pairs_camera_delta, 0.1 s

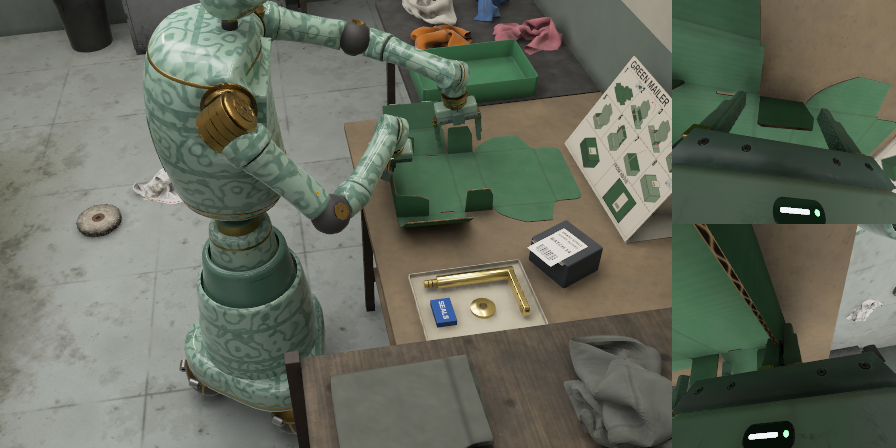R 145 -153 2032, 4 35 93, -100 9 1, 3. L 346 -240 2109, 19 74 65, 98 -18 -8, 100. Base. Camera 1282, -6 -75 -66

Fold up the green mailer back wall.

R: position x=+0 y=+8 z=+7 rotation rx=-0.2 ry=+0.0 rz=+1.1 grip=-3 | L: position x=-7 y=+8 z=+9 grip=-11 | base forward=+0 left=+0 turn_left=+0.0
